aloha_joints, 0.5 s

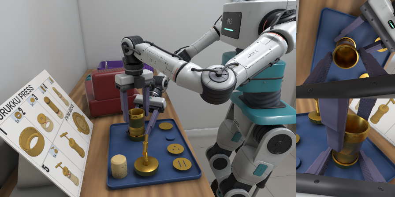R joints 53 7 -81 72 -127 24 1, 533 202 24, 36 77 -53, 90 -43 0, 69. L joints 61 29 -51 83 60 -108 163, 534 203 99, 1 0 -100, -84 -54 -1, 74. Torso joints 373. Base. Camera 477 911 461, 1 -92 -38, -100 0 -3
[1.068, 0.502, -0.893, 1.441, 1.054, -1.880, 2.847, 0.58, 0.919, 0.115, -1.410, 1.257, -2.214, 0.424, 0.010, 0.54, 0.373, 0.000, 0.000, 0.000]

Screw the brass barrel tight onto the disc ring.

[1.067, 0.504, -0.893, 1.445, 1.052, -1.880, 2.851, 0.45, 0.919, 0.115, -1.409, 1.257, -2.217, 0.424, 0.011, 0.46, 0.373, 0.000, 0.000, 0.000]
